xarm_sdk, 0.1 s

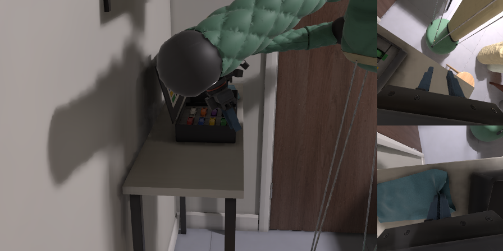R 776 -144 19, 5 -6 -100, -69 72 -7, 3. L 386 307 105, -34 -24 -91, -83 54 16, 34. Base. Camera -383 1341 593, 63 -69 -35, -74 -67 -2
right.set_servo_cartesian([775.8, -144.4, 19.0, -175.8, -0.3, -136.0])
right.set_gripper_position(26)
left.set_servo_cartesian([386.3, 307.2, 105.0, 169.8, -22.6, -119.3])
left.set_gripper_position(259)
base.move(0.0, 0.0, 0.0)

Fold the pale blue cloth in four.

right.set_servo_cartesian([780.4, -148.8, 39.9, -178.2, -0.2, -135.9])
right.set_gripper_position(42)
left.set_servo_cartesian([386.6, 307.2, 105.1, 169.9, -22.6, -119.3])
base.move(0.1, 0.0, 0.0)
